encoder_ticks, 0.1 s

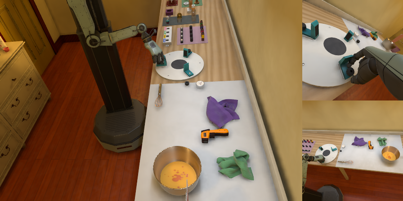R joints -93 -4 100 -33 -81 66, 162 428 37, 0 0 -100, 88 47 0, 10, tips 2 35 149, 37 74 150, 8 54 84, -14 51 75. Torso joints 834. Base. Camera 1621 335 1074, -72 -1 -70, 12 98 -14
992,2005,3187,1668,1132,2796,10,2,35,149,37,74,150,8,54,84,-14,51,75,834,0,0,2048

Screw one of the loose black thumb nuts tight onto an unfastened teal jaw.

991,2008,3182,1668,1134,2796,0,7,46,148,35,64,148,8,54,83,-14,51,74,834,0,0,2048
